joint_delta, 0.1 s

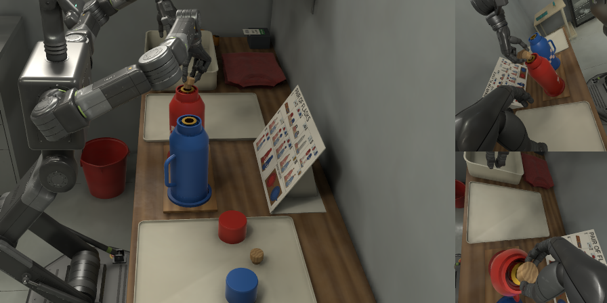R joints 118 0 -93 77 110 -77 29, 402 125 345, -25 -25 -94, 60 71 -35, 31, tips 15 23 124, 24 69 125, 5 70 125, -10 43 56, -22 41 51. L joints 95 89 -61 102 125 -95 -41, 326 405 370, 0 0 -100, -43 90 0, 76, tips 15 -1 124, 24 -92 125, 7 -93 125, -10 -40 65, -21 -39 60. Torso joints 318. Base. Camera 341 -1527 1181, 10 82 -57, 99 -10 4

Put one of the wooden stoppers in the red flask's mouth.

R497496498497498502499485t501521494i498489497m500488496r500500500l501499500 L500500500499500500499500t500500500i500500500m500500500r500500500l500500500 B500500500
